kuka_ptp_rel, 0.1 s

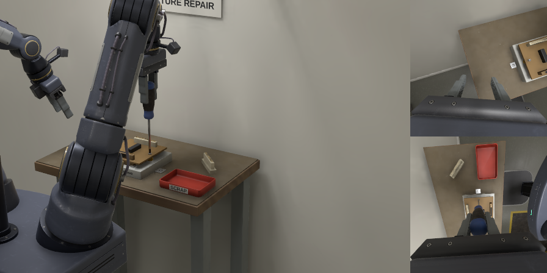R joints -32 32 -5 79 -15 79 -60, 475 -51 207, 0 0 -100, -100 -2 0, 29. L joints 37 12 36 115 -29 33 -7, 462 244 121, 40 -15 -90, -37 -93 -1, 58. Torso joints 490. Base. Camera -914 -1062 769, 80 48 -37, 52 -86 0

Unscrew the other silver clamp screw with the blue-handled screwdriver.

R: PTP_REL {A1 1.42, A2 0.15, A3 2.13, A4 -0.27, A5 -1.04, A6 0.45, A7 -9.02}
R: GRIP(0.0)
